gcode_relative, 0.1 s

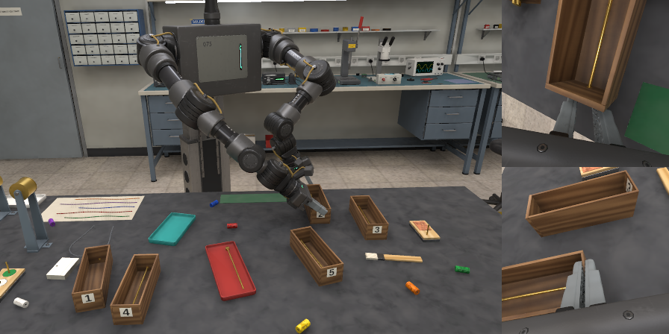R 691 58 49, 37 68 -63, 88 -48 0, 3. L 509 148 22, 35 34 -87, -42 -77 -47, 21. Base. Camera 1514 -667 635, -81 46 -37, 50 87 -2

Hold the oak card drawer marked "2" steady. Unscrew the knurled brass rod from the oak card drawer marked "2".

T1 G91 G1 X0.0 Y0.0 Z0.0 A0.0 B0.0 C0.0 S0.0
T2 G91 G1 X0.1 Y0.1 Z0.1 A-0.7 B0.3 C0.2 S0.0
